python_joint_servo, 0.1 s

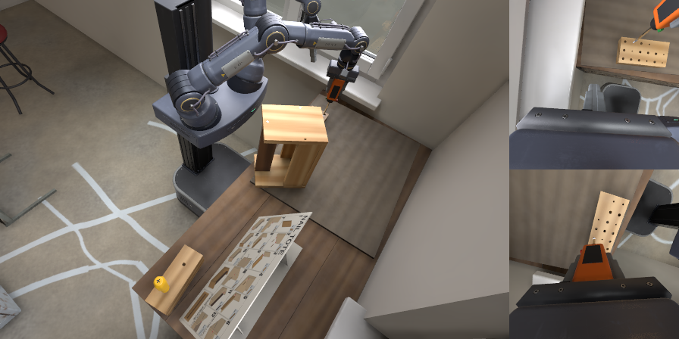R joints -59 74 -18 40 5 84 116, 426 267 212, 0 -1 -100, -91 -40 1, 42. L joints 33 -20 -9 135 -8 36 -36, 255 384 213, 34 2 -94, 8 -100 1, 0. Torso joints 590. Base. Camera 647 -676 970, -26 47 -84, 79 61 9
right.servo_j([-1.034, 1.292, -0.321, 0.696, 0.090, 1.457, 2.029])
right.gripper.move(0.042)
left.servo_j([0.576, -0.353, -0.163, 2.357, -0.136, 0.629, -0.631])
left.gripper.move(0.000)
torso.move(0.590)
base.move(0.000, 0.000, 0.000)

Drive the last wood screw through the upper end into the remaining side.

right.servo_j([-1.034, 1.292, -0.321, 0.695, 0.090, 1.460, 2.029])
right.gripper.move(0.032)
